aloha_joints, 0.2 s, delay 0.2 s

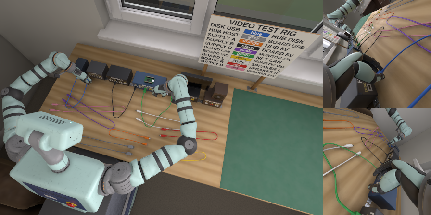R joints 83 72 -46 81 147 -97 -35, 606 -262 852, 6 0 -100, 0 100 0, 24, tips 13 22 104, 20 58 105, 6 57 105. L joints 84 67 -54 83 -89 88 90, 602 209 800, 3 -1 -100, 7 100 0, 9, tips 13 -29 104, 20 -49 105, 5 -52 106. Torso joints 90. Base. Camera 169 -403 1792, 36 11 -93, 26 -96 -1
[1.461, 1.166, -0.951, 1.448, -1.547, 1.532, 1.566, 0.11, 0.013, -0.029, 0.104, 0.020, -0.049, 0.105, 0.005, -0.052, 0.106, 1.443, 1.259, -0.808, 1.415, 2.562, -1.685, -0.605, 0.29, 0.013, 0.022, 0.104, 0.020, 0.058, 0.105, 0.006, 0.057, 0.105, 0.090, 0.000, 0.000, 0.000]

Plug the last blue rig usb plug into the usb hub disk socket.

[1.457, 1.160, -0.953, 1.442, -1.550, 1.525, 1.560, 0.00, 0.014, -0.043, 0.099, 0.018, -0.043, 0.103, 0.005, -0.043, 0.103, 1.443, 1.259, -0.808, 1.415, 2.562, -1.685, -0.605, 0.30, 0.013, 0.021, 0.104, 0.020, 0.058, 0.105, 0.005, 0.058, 0.105, 0.090, 0.000, 0.000, 0.000]
